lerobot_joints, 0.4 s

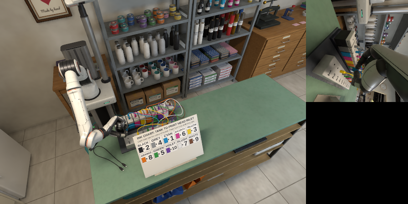R joints 1 40 89 8 115 116, 564 196 1009, 14 78 -61, -98 18 0, 0, tips 25 52 154, 27 79 157, 9 64 89, -14 60 79, -31 60 72. Torso joints 584. Base. Camera 1255 184 1960, -66 20 -73, 36 93 -7
{"j1.pos": 1.5, "j2.pos": 40.2, "j3.pos": 89.3, "j4.pos": 7.6, "j5.pos": 115.4, "j6.pos": 115.8, "grip.pos": 0, "thumb_x.pos": 24.5, "thumb_y.pos": 52.2, "thumb_z.pos": 154.1, "index_x.pos": 26.6, "index_y.pos": 78.7, "index_z.pos": 156.5, "middle_x.pos": 9.0, "middle_y.pos": 64.0, "middle_z.pos": 88.8, "ring_x.pos": -14.1, "ring_y.pos": 60.5, "ring_z.pos": 79.2, "little_x.pos": -31.3, "little_y.pos": 59.7, "little_z.pos": 72.0, "t1.pos": 584.4, "forward.pos": 0.0, "left.pos": 0.0, "turn_left.pos": 0.0}

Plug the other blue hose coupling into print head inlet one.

{"j1.pos": 1.7, "j2.pos": 40.9, "j3.pos": 89.6, "j4.pos": 8.4, "j5.pos": 114.8, "j6.pos": 114.8, "grip.pos": 0, "thumb_x.pos": 27.7, "thumb_y.pos": 74.7, "thumb_z.pos": 141.7, "index_x.pos": 30.5, "index_y.pos": 57.2, "index_z.pos": 142.9, "middle_x.pos": 9.1, "middle_y.pos": 64.0, "middle_z.pos": 88.7, "ring_x.pos": -14.3, "ring_y.pos": 60.8, "ring_z.pos": 78.8, "little_x.pos": -30.8, "little_y.pos": 59.7, "little_z.pos": 72.0, "t1.pos": 584.3, "forward.pos": 0.1, "left.pos": 0.1, "turn_left.pos": 0.0}
